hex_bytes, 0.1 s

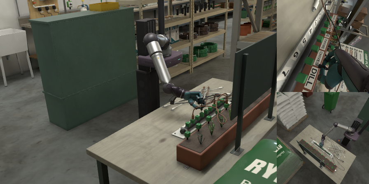R 339 752 1537, 45 42 -79, 87 -2 49, 1, tips 18 35 106, 18 57 108, 6 45 62, -10 43 56, -22 42 51. Base. Camera 845, -2 38 93, 100 6 0

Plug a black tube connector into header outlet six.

800800800800800800FFF80080080080080080080080080E800800800800800800800800800
